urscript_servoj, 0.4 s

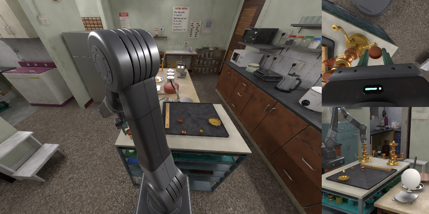R joints -52 22 107 -2 52 23, 343 241 138, 2 -3 -100, -51 86 -4, 38. Torso joints 505. Base. Camera -83 8 679, 79 6 -61, 7 -100 0
servoj([-0.9007, 0.3826, 1.8605, -0.0420, 0.9106, 0.3943])
rq_move(167)
set_torso([0.505])
set_base([0.000, 0.000, 0.0000])

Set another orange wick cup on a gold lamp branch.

servoj([-0.9051, 0.4369, 1.8905, -0.0576, 0.8277, 0.4124])
rq_move(254)
